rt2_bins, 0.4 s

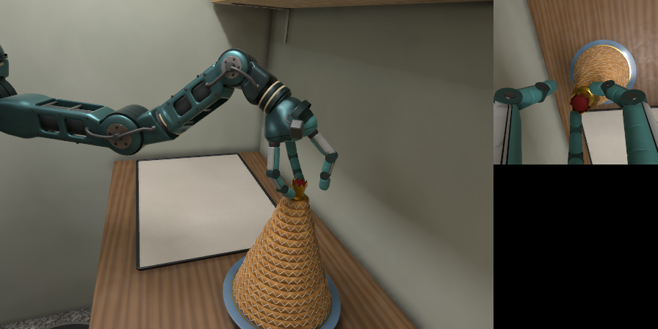R 438 -615 316, 9 -36 -93, -24 89 -38, 50, tips 0 -38 152, 27 16 153, -27 15 153. Base. Camera -3 -859 583, 68 60 -43, 68 -73 7

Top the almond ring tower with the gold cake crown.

0 141 143 163 129 126 136 169 128 131 128 128 128 128 128 128 128 128 128 128
